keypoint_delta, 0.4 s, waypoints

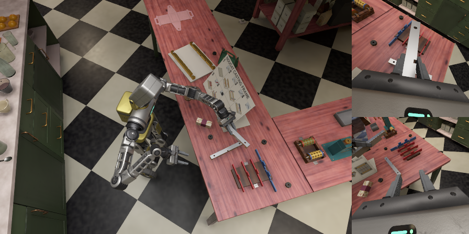R 18 1332 452, 84 53 -8, -10 0 -100, 46. L 336 1372 654, 49 62 -62, -79 0 -62, 28. Base. Camera 2547, -3 87 49, 100 3 0

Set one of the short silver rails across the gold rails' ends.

R499500499499500500499500500 L500499499509500506493500493 B496500530
